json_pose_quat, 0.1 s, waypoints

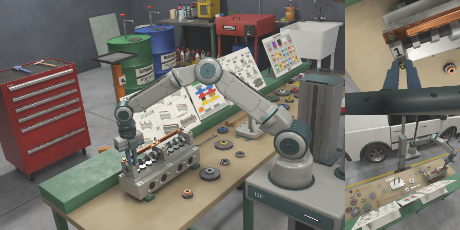R 388 -520 182, 0 0 -100, -97 23 0, 12. Base. Camera 1106 507 906, -63 -67 -40, -70 71 -9
{"arm": {"position": [0.388, -0.520, 0.182], "rotation": [0.000, -0.622, 0.783, 0.001], "gripper": 0.012}, "base": [0.000, 0.000, 0.000]}

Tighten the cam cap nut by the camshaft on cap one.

{"arm": {"position": [0.388, -0.520, 0.183], "rotation": [-0.004, -0.296, 0.955, 0.003], "gripper": 0.000}}
